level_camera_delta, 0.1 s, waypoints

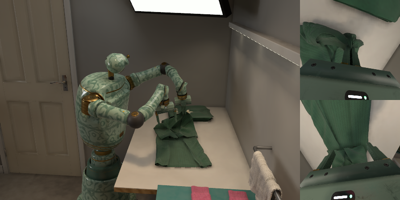R 103 718 1635, 17 98 1, -98 17 -10, 97. L 235 748 1871, 14 97 18, 99 -14 -1, 4. Base. Camera 1708, 0 33 94, 100 1 0

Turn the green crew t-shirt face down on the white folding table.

R500500501500500500499 L502500515500503500496 B510473514
